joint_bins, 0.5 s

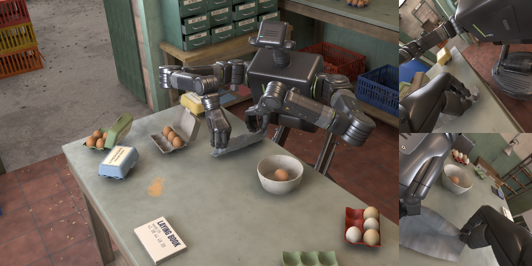R joints 124 34 -83 97 -87 67 -164, 582 -39 64, 0 0 -100, 63 78 -1, 0, tips 13 36 125, 17 49 125, 5 49 126, -13 47 122, -28 49 109. L joints 112 31 -65 102 124 -89 -44, 439 41 67, 0 0 -100, 53 85 0, 0, tips 16 -38 124, 23 -50 125, 5 -48 125, -12 -47 122, -28 -49 109. Torso joints 74. Camera 1728 624 944, -71 -47 -53, -51 85 -8

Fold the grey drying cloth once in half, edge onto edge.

118 93 119 92 116 115 126 1 128 128 128 128 128 128 128 128 128 128 128 128 128 128 128 111 151 128 113 123 113 88 0 128 128 128 128 128 128 128 128 128 128 128 128 128 128 128 129
